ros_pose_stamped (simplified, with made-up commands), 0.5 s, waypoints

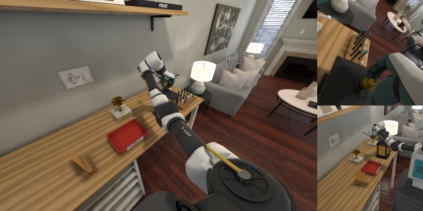R 564 -507 261, 0 0 -100, -11 -99 0, 22, tips 16 29 124, 23 67 125, 6 66 124, -10 41 62, -21 39 56. Base. Head -37 38. Camera 66 -56 625, 62 -47 -62, -61 -80 0
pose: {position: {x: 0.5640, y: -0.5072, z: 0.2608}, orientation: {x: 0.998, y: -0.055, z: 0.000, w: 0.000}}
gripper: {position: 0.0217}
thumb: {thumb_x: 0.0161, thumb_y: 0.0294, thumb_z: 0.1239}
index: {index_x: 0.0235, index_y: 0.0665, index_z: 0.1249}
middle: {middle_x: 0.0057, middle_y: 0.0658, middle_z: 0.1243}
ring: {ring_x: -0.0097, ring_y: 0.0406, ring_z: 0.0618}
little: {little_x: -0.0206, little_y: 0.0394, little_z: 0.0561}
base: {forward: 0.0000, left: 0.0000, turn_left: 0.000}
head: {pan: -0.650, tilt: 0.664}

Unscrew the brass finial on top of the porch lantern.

pose: {position: {x: 0.5635, y: -0.5082, z: 0.2608}, orientation: {x: 0.913, y: 0.407, z: 0.000, w: -0.001}}
gripper: {position: 0.0067}
thumb: {thumb_x: 0.0167, thumb_y: 0.0476, thumb_z: 0.1179}
index: {index_x: 0.0220, index_y: 0.0568, index_z: 0.1221}
middle: {middle_x: 0.0054, middle_y: 0.0590, middle_z: 0.1220}
ring: {ring_x: -0.0096, ring_y: 0.0415, ring_z: 0.0572}
little: {little_x: -0.0209, little_y: 0.0404, little_z: 0.0527}
base: {forward: -0.0001, left: -0.0001, turn_left: 0.000}
